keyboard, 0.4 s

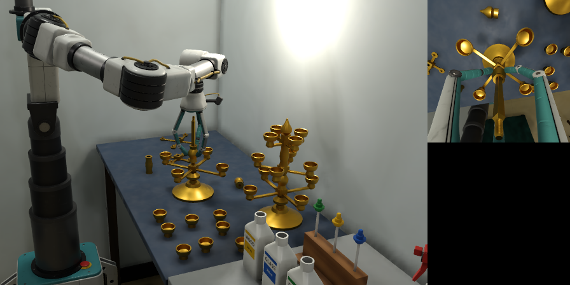R -54 570 1418, 0 100 0, -32 0 -95, 30, tips 0 -22 198, 19 10 199, -18 11 198. Base. Camera 719, 1 35 94, 100 -2 0

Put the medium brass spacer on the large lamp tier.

> f4 z3 thumb 0 -12 3 index 16 9 5 middle -15 9 5
